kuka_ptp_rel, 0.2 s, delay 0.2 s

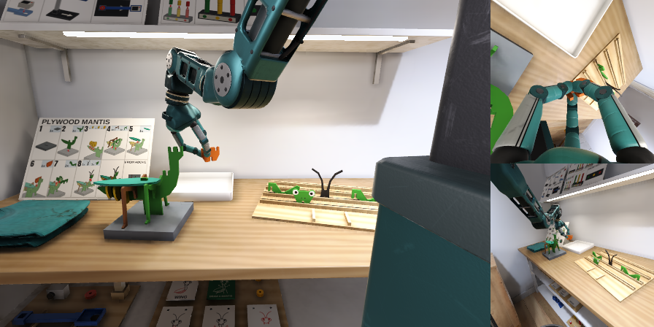R joints -26 36 75 7 -96 116, 558 172 940, 17 -46 -87, -8 -89 46, 1, tips 0 -7 151, 6 3 152, -12 7 153. Torso joints 735. Base. Camera -142 180 1073, 95 -18 -24, -19 -98 0

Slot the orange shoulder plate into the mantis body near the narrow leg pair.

PTP_REL {A1 -2.83, A2 0.74, A3 1.31, A4 1.93, A5 -2.82, A6 -4.70}
GRIP(9.3)
